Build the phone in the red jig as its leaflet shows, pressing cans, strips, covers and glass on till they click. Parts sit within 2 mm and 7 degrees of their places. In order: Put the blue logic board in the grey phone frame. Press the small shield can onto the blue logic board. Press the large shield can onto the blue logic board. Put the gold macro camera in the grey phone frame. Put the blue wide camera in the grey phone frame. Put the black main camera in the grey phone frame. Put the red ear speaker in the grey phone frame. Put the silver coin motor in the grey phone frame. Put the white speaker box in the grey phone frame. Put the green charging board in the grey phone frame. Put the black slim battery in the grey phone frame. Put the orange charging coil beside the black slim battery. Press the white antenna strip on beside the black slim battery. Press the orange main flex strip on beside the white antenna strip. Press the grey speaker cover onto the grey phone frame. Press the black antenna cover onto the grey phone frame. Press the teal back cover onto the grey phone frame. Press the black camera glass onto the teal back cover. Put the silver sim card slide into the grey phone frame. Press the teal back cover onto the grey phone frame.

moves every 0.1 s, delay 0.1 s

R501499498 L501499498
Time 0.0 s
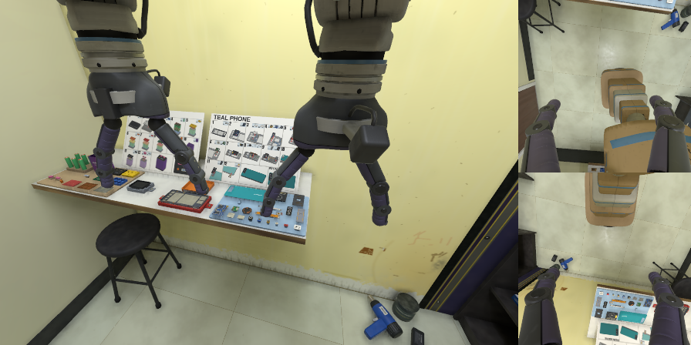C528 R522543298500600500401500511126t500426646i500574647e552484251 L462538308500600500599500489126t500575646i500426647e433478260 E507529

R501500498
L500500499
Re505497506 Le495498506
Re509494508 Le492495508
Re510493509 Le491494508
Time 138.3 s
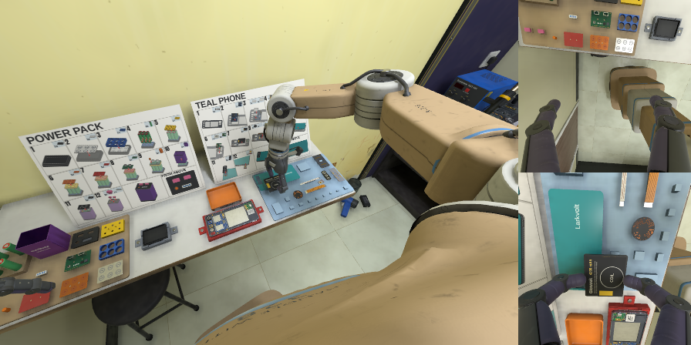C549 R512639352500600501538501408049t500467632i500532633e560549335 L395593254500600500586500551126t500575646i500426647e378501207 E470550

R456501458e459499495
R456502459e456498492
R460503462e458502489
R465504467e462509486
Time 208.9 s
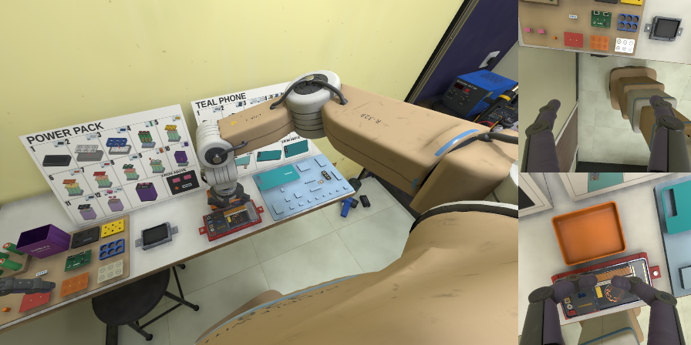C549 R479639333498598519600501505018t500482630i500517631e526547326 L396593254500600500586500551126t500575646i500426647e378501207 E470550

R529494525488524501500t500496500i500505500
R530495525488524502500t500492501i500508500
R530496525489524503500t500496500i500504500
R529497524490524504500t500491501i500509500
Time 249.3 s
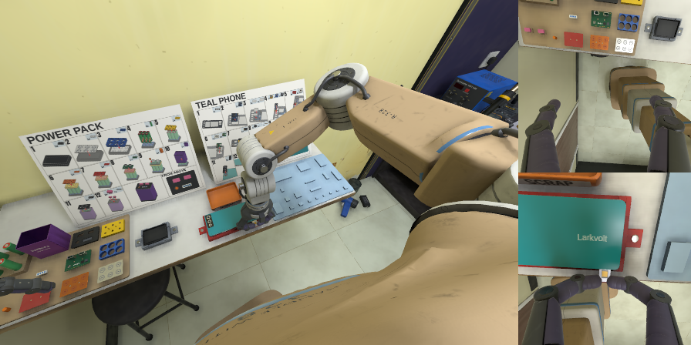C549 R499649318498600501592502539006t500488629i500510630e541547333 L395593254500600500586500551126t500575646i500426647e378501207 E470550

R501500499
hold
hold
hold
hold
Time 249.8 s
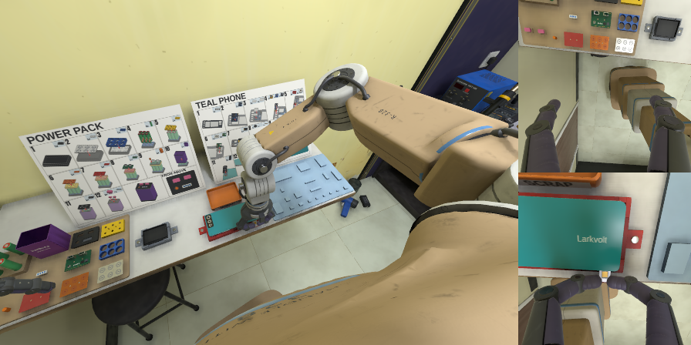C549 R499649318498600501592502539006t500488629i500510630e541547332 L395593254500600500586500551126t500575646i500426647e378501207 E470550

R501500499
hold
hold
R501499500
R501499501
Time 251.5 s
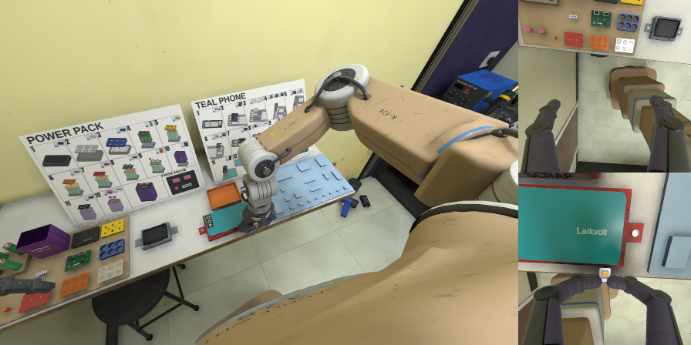C549 R499649316497600502592502539006t500488629i500510630e541547333 L395593254500600500586500551126t500575646i500426647e378501207 E470550

R501494499
hold
hold
hold
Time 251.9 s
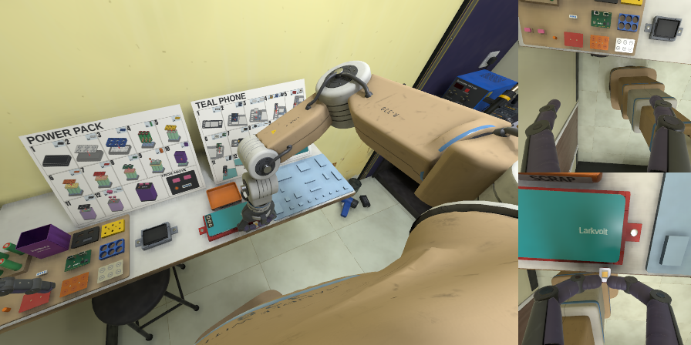C549 R499647316497600502592502539006t500488629i500510630e542546333 L395593254500600500586500551126t500575646i500426647e378501207 E470550

R500500501
R500501501499501500500
R500501501
R500501502
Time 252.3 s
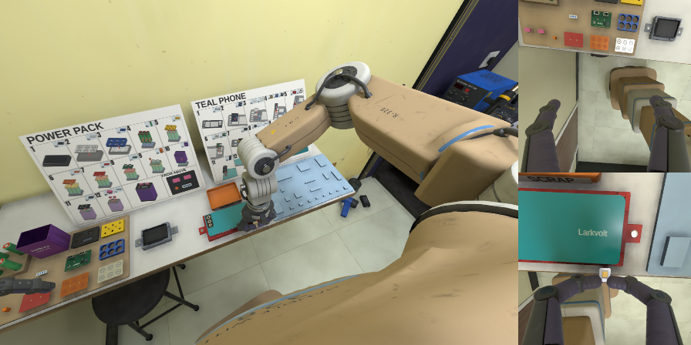C549 R499648316497600501592502538006t500488629i500510630e542546333 L395593254500600500586500551126t500575646i500426647e378501207 E470550

R500500503
R500499503
R499499503
R499499502
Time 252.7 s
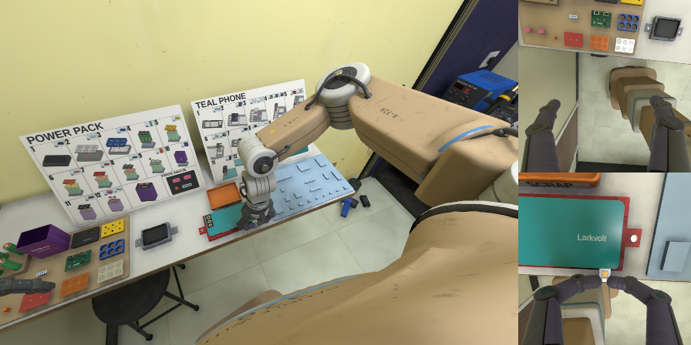C549 R499648318497600501592502538006t500488629i500510630e542546333 L395593254500600500586500551126t500575646i500426647e378501207 E470550

R500499502
R500500502
hold
R500500501
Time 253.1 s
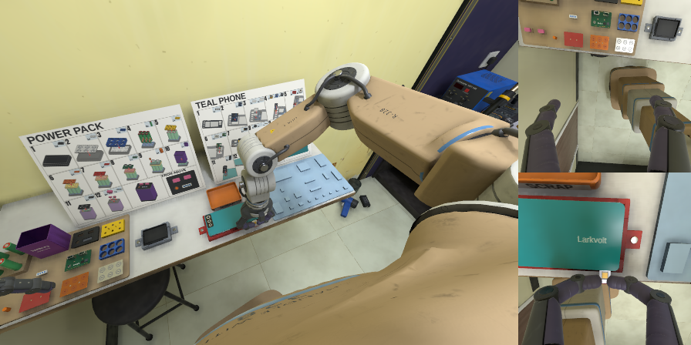C549 R498648318497600501592502538006t500488629i500510630e541547333 L395593254500600500586500551126t500575646i500426647e378501207 E470550

R500500501
R501501501
hold
R501500500
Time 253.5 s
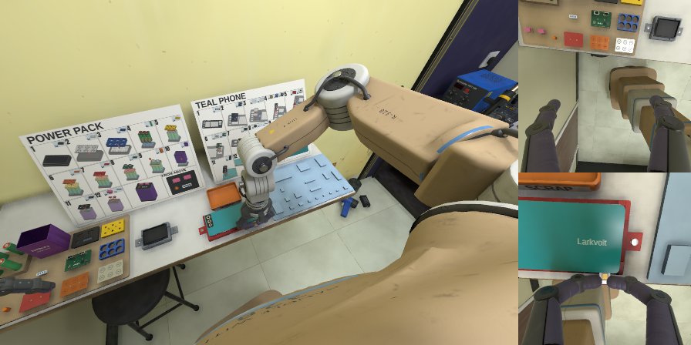C549 R498649319497600501592502538005t500488629i500510629e541547333 L395593254500600500586500551126t500575646i500426647e378501207 E470550

hold
R501500499
hold
hold
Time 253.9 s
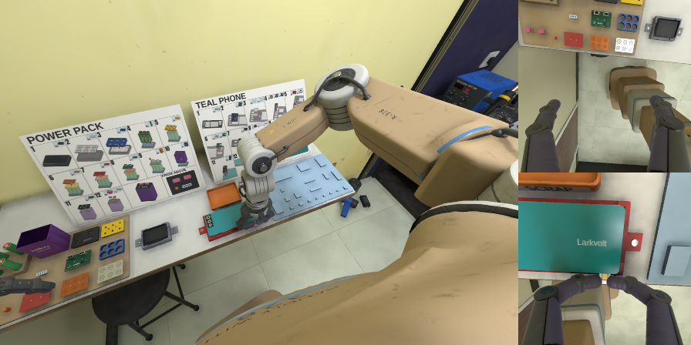C549 R498649319497600501592502538005t500488629i500510629e541547333 L395593254500600500586500551126t500575646i500426647e378501207 E470550

hold
R501499500
R501499501
R501499501
hold
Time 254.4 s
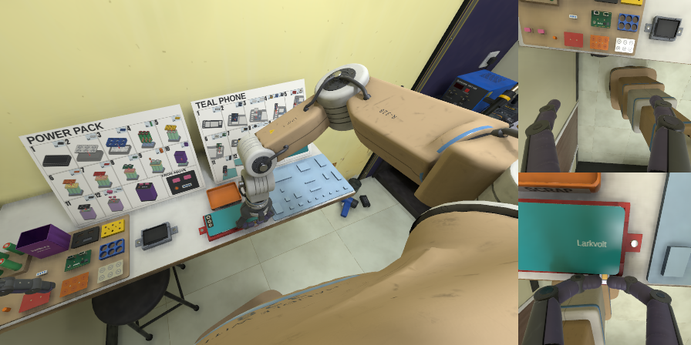C549 R498649319497600501592502538005t500488629i500510629e541547333 L395593254500600500586500551126t500575646i500426647e378501207 E470550

hold
R502499497500499501500
R503499494
R503499493
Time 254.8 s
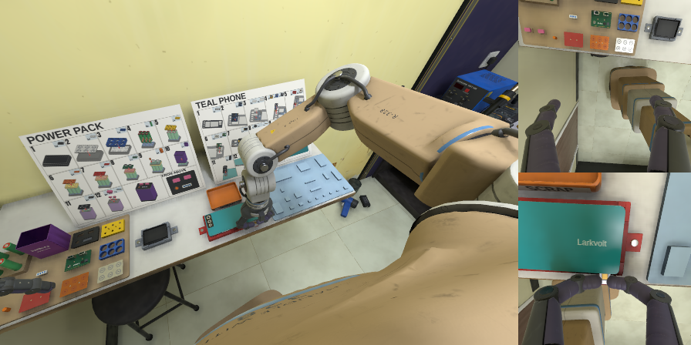C549 R498649318496600501592503539005t500488629i500510630e542547333 L395593254500600500586500551126t500575646i500426647e378501207 E470550

R503499494
R502496496
R502494498
R501494499
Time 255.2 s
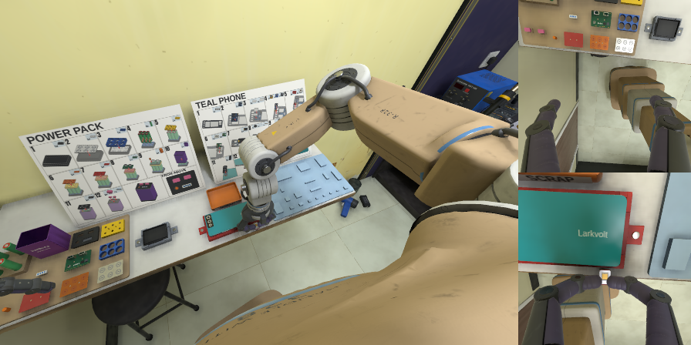C549 R499648316496600501592503539005t500488629i500510630e542547333 L395593254500600500586500551126t500575646i500426647e378501207 E470550

R501494500
hold
hold
hold
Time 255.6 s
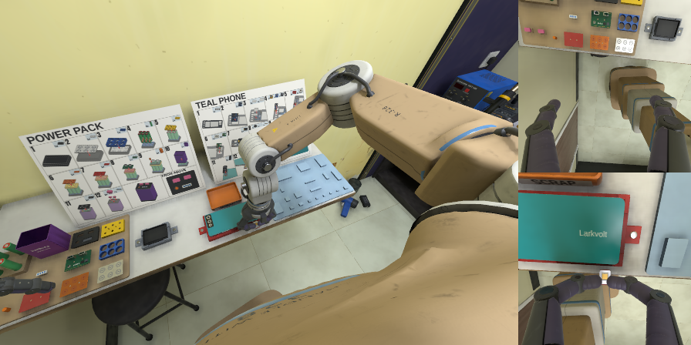C549 R499647317496600501592503539005t500488629i500510630e542546333 L395593254500600500586500551126t500575646i500426647e378501207 E470550

R500500500
R500501501500501499500
R500501502499502499500
R499501502
R499500502
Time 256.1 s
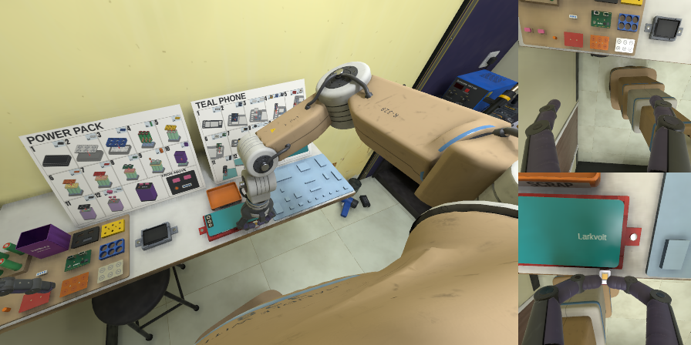C549 R499648317497600500593503537005t500488629i500510630e542546333 L395593254500600500586500551126t500575646i500426647e378501207 E470550

R499499503
R499499504
R499499504
hold
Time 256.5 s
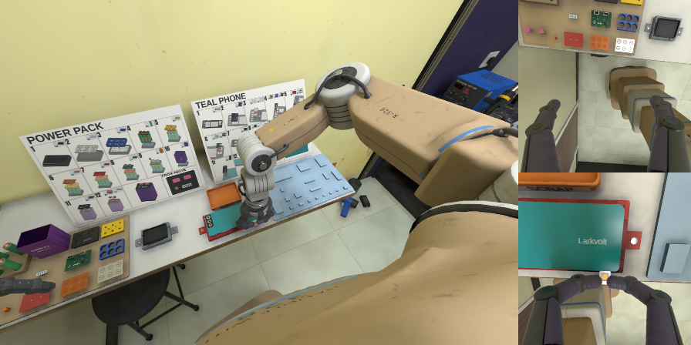C549 R498648319497600500593503537006t500488629i500510630e541546333 L395593254500600500586500551126t500575646i500426647e378501207 E470550

R500500503
R500501503
R500501502e499498500
R500501502e498497500
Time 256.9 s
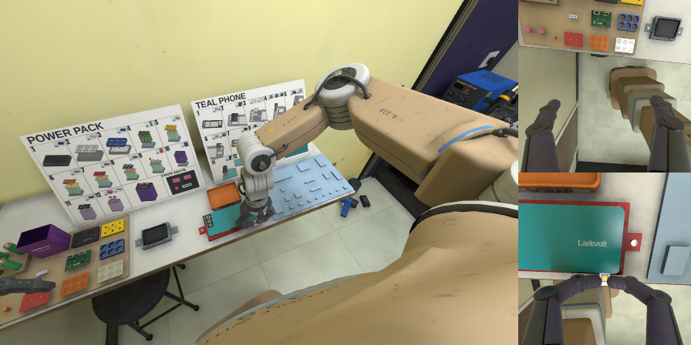C549 R498648319497600500593503537006t500488629i500511630e541547333 L395593254500600500586500551126t500575646i500426647e378501207 E470550

R500501501
R500501501
R501501500
hold
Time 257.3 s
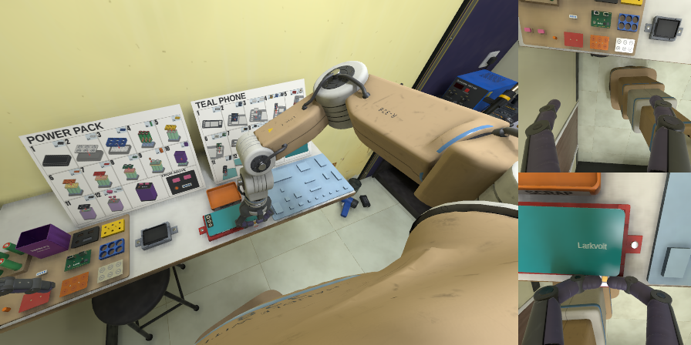C549 R498649320497600500593502537006t500488629i500511629e540546333 L395593254500600500586500551126t500575646i500426647e378501207 E470550

hold
R502501498500500501500
R503500495
R504500493
R504500494
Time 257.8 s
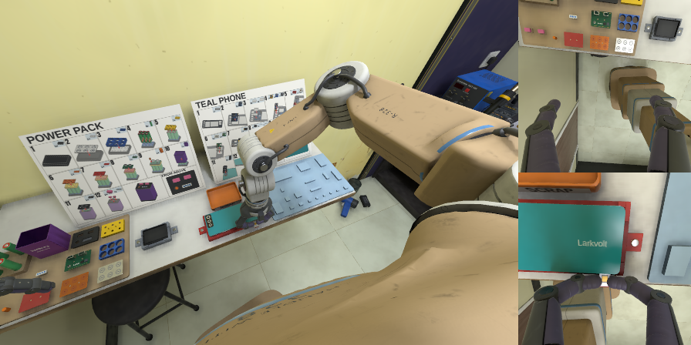C549 R498649318497600500593503537006t500488629i500511630e541546333 L395593254500600500586500551126t500575646i500426647e378501207 E470550

R503496496
R502494498
R501494499
R501495499
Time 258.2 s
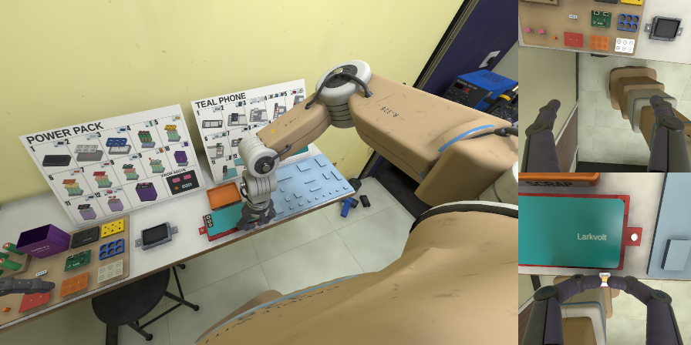C549 R499648317496600500593503537006t500488629i500511630e542546333 L395593254500600500586500551126t500575646i500426647e378501207 E470550

R501496499
hold
hold
R501499500
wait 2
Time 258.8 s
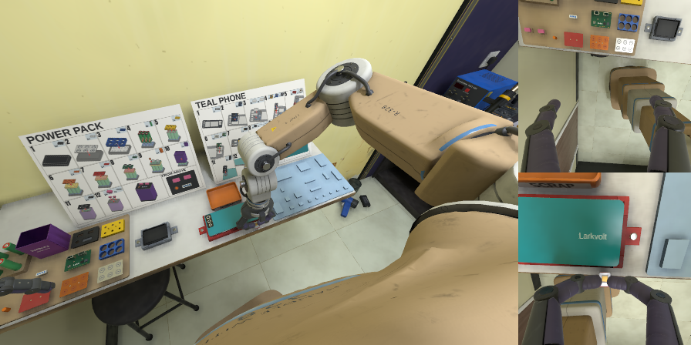C549 R499647317496600500593503537006t500488629i500511630e542545333 L395593254500600500586500551126t500575646i500426647e378501207 E470550

R501495499
R502491500
R505488506
R510487514
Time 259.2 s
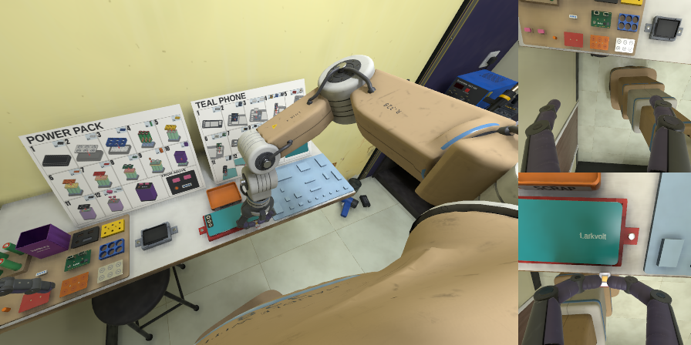C549 R499644318496600500593503537006t500488629i500511630e542544333 L395593254500600500586500551126t500575646i500426647e378501207 E470550

R519490527499501500500
R527494540
R531499546499501499500
R532502547
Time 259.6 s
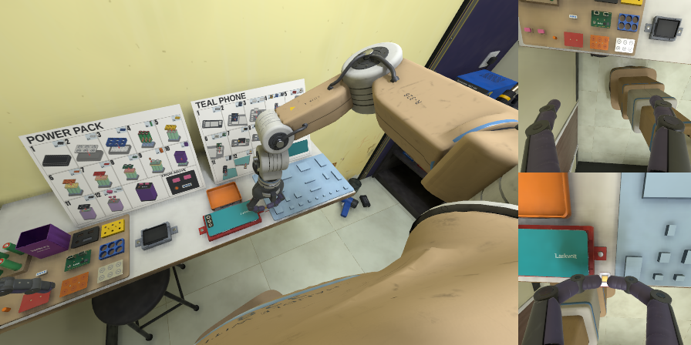C549 R508641331497600499593503536006t500488629i500511630e552540336 L395593254500600500586500551126t500575646i500426647e378501207 E470550

R530505544500501499500
R526508538
R519511528
R512512516
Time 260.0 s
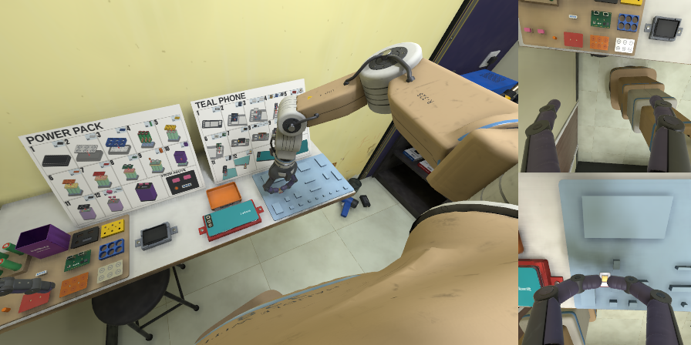C549 R520645350498600498594503535006t500488629i500511630e561540336 L395593254500600500586500551126t500575646i500426647e378501207 E470550

R506508507
hold
hold
R500498499
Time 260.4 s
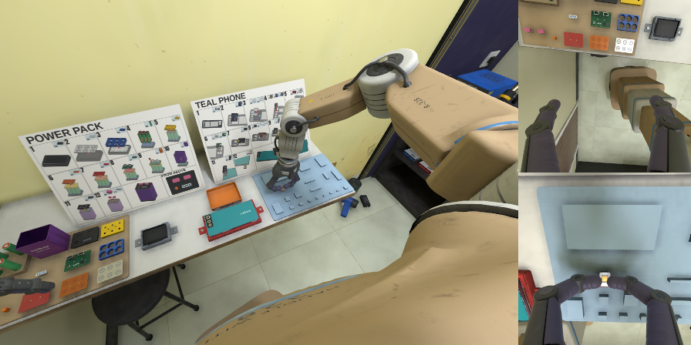C549 R522648353498600499594502535006t500488629i500511630e561542336 L395593254500600500586500551126t500575646i500426647e378501207 E470550

hold
R500500499
R500501499
R500502499500501500500
R501502498
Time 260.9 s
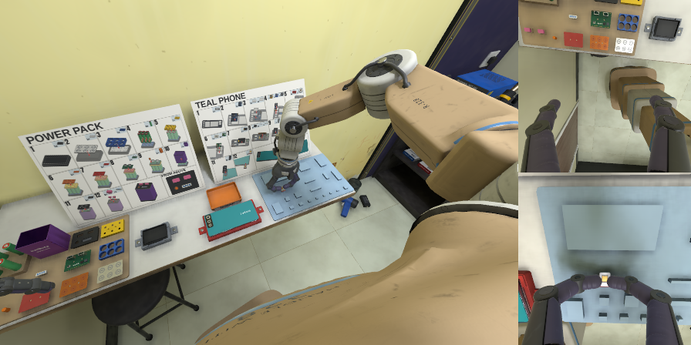C549 R522648353498600499594502535006t500488629i500511630e561542336 L395593254500600500586500551126t500575646i500426647e378501207 E470550

hold
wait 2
Rt500499500i500501500
Rt500495501i500505501
Rt500494501i500507501
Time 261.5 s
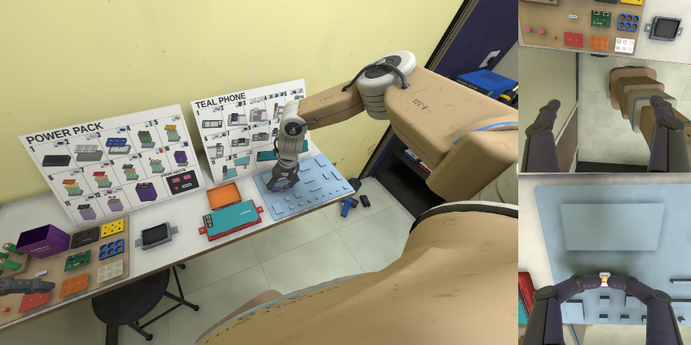C549 R522649353498600499594502534006t500488629i500511630e561543336 L395593254500600500586500551126t500575646i500426647e378501207 E470550

Rt500495501i500507501
hold
Ri500501500
hold
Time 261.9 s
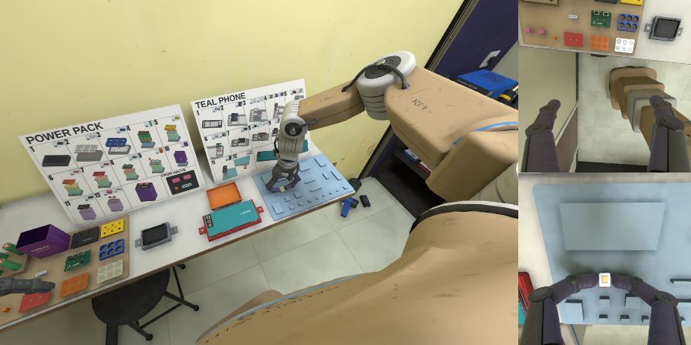C549 R522649353498600499594502534019t500482630i500518631e561543336 L395593254500600500586500551126t500575646i500426647e378501207 E470550

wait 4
R500498499
hold
R500498499
hold
hold
R501499497500498500500t500501500i500499500
R502499495501496499500
R503499495501495499500
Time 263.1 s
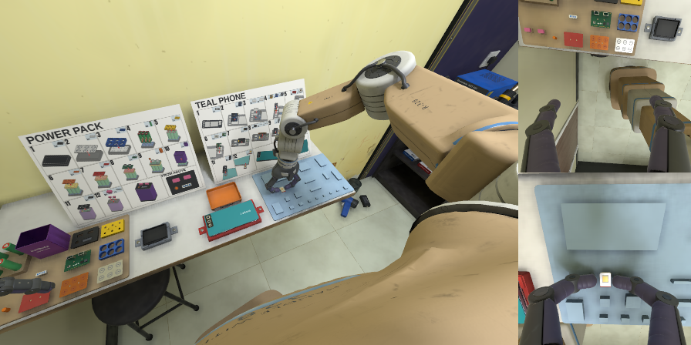C549 R522649353498600499593502536019t500482630i500517630e561543336 L395593254500600500586500551126t500575646i500426647e378501207 E470550

R503499495501496499500
R503499496
R501499498500499500500
hold
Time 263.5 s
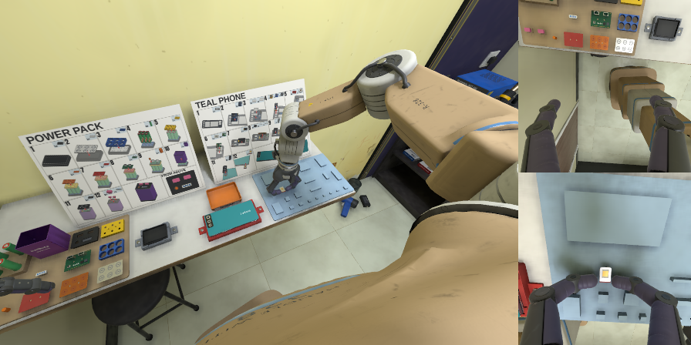C549 R523649351499600500591500541018t500483630i500517630e561543336 L395593254500600500586500551126t500575646i500426647e378501207 E470550

hold
hold
Rt500505500i500495500
hold
Ri500495500
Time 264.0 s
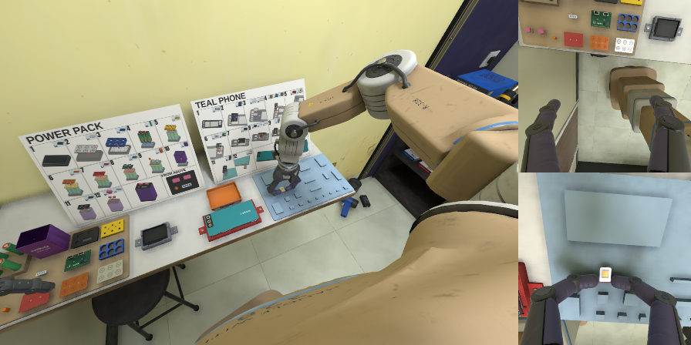C549 R522649351499600500591501541013t500485630i500515631e561543336 L395593254500600500586500551126t500575646i500426647e378501207 E470550

Rt500499499i500499499
R501499499t500501498i500496497
Rt500502498i500495497
hold
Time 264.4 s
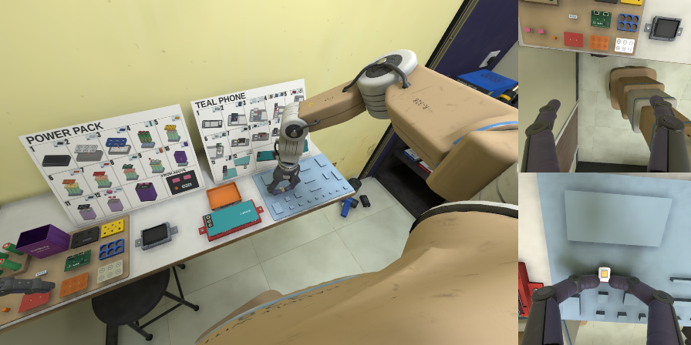C549 R522649351499600500591501541010t500486629i500512629e561543336 L395593254500600500586500551126t500575646i500426647e378501207 E470550

hold
R501494499t500502500
R500488498
R496485493t500503499i500497499
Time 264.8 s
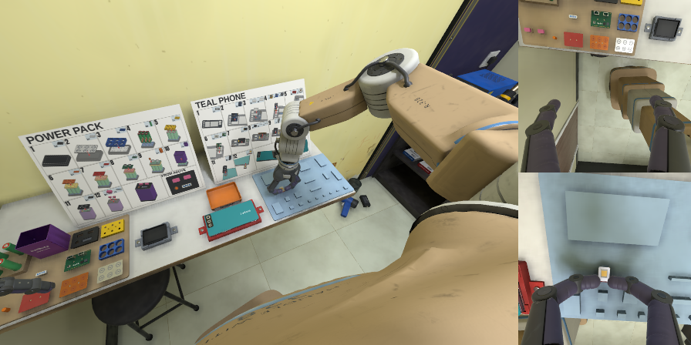C549 R523648351499600500591501541008t500486629i500511629e562542336 L395593254500600500586500551126t500575646i500426647e378501207 E470550

R491485485
R482487472500501500500
R474491460i500496499e478497500
R471495454500501499500
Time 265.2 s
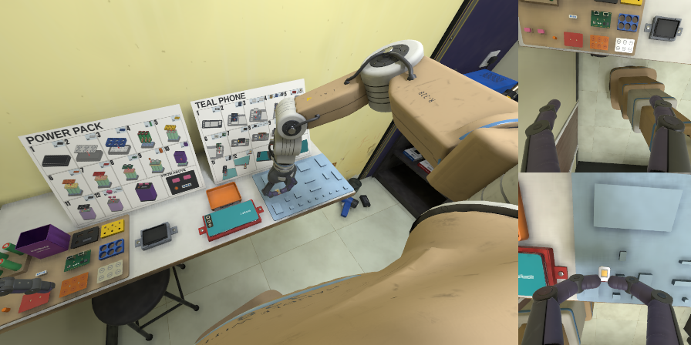C549 R516642342499600500592501540008t500487629i500512630e561539336 L395593254500600500586500551126t500575646i500426647e378501207 E470550

R469498453
R471502456
R475505460499501500500
R483509471
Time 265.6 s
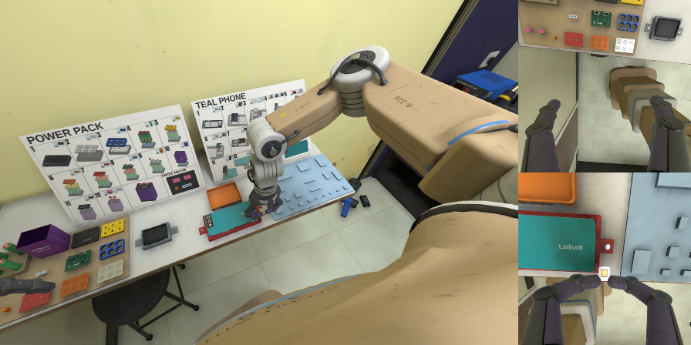C549 R504643323500600500592500540008t500487630i500511630e547541335 L395593254500600500586500551126t500575646i500426647e378501207 E470550

R490512482
R496507492
hold
hold
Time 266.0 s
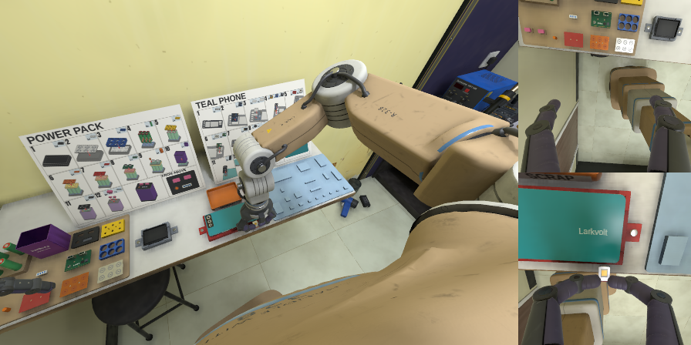C549 R499647316500600500592500539008t500487630i500511630e540545332 L395593254500600500586500551126t500575646i500426647e378501207 E470550

hold
hold
R501499500
hold
R502499500
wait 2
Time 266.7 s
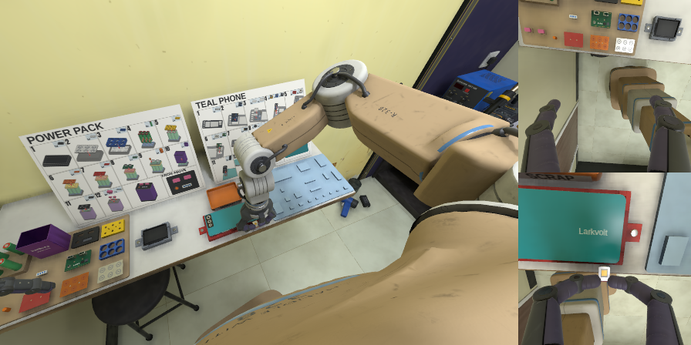C549 R499647316500600500592500539008t500487630i500511630e540545332 L395593254500600500586500551126t500575646i500426647e378501207 E470550

hold
R501500500
R501501501
R501502501
R500502501
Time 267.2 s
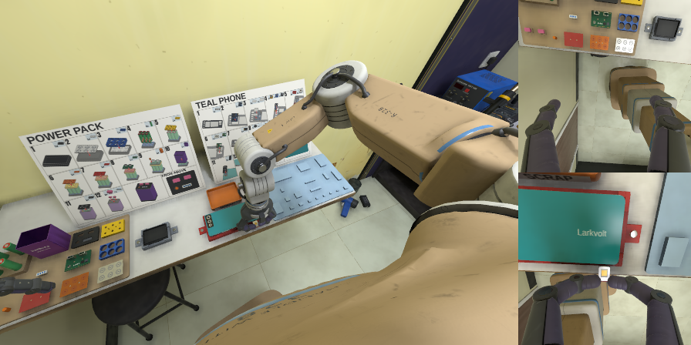C549 R499647316500600500592500539008t500487630i500511630e540546332 L395593254500600500586500551126t500575646i500426647e378501207 E470550

R500501501
R500499502
R500498502
R500498502
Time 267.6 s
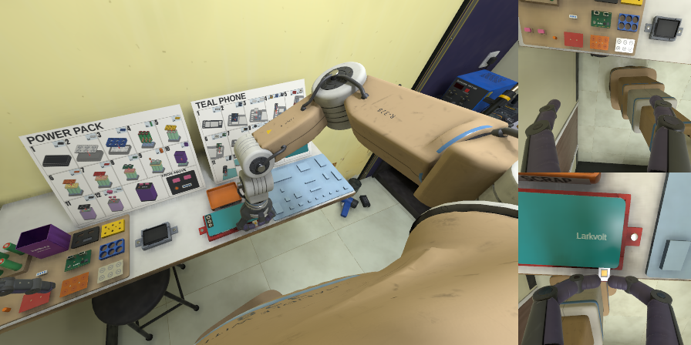C549 R499648317500600500592500539008t500487630i500511630e540546332 L395593254500600500586500551126t500575646i500426647e378501207 E470550

R500499502
hold
R500500502
hold
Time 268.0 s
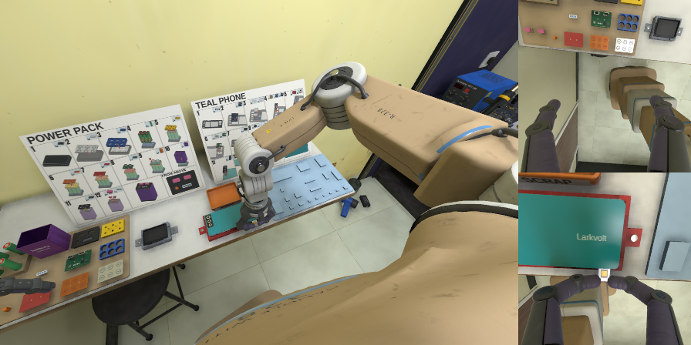C549 R499648318500600499592500539008t500487629i500511630e540546332 L395593254500600500586500551126t500575646i500426647e378501207 E470550

hold
hold
R500500502
Rt500503499i500495497
hold
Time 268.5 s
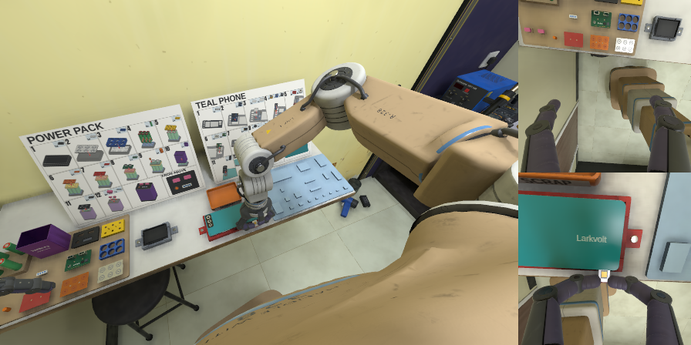C549 R499649318500600500592500539008t500487629i500511630e540546332 L395593254500600500586500551126t500575646i500426647e378501207 E470550

hold
R501499500
R500499502
R499499503
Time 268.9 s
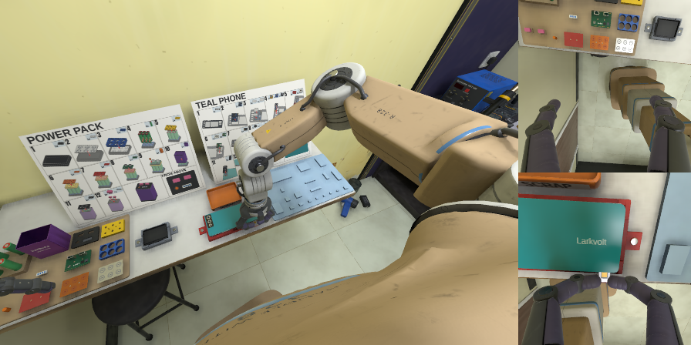C549 R499649318500600500592500539007t500487630i500511630e540546332 L395593254500600500586500551126t500575646i500426647e378501207 E470550

R500499503
R500498502501501501500
hold
R501499500500500500500
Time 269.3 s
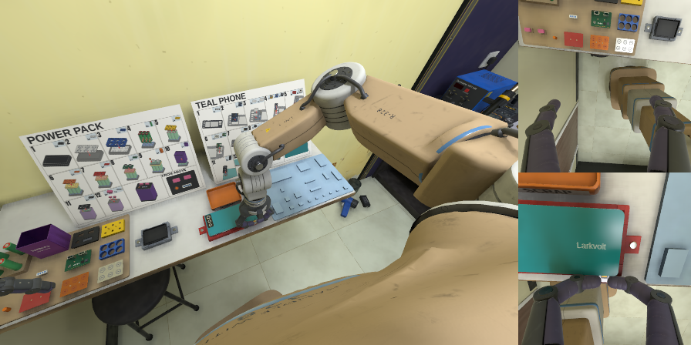C549 R498649320500600500592500538007t500487630i500511630e540546332 L395593254500600500586500551126t500575646i500426647e378501207 E470550

hold
hold
Rt500501500i500498499
R501499499t500500499i500499500
Rt500498500i500502500
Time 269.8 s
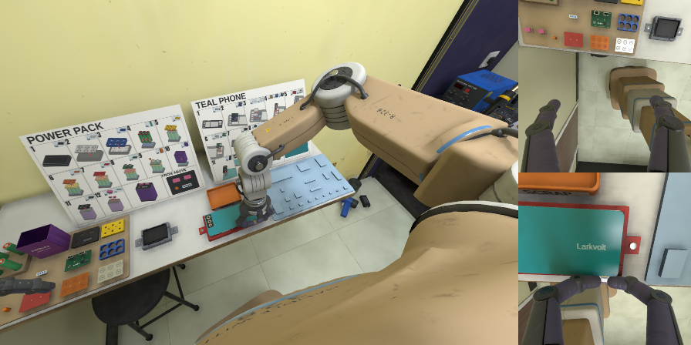C549 R498649320500600500592500538007t500487630i500511630e540546332 L395593254500600500586500551126t500575646i500426647e378501207 E470550

Rt500496500i500504500
hold
Ri500503500
Rt500498500i500502500
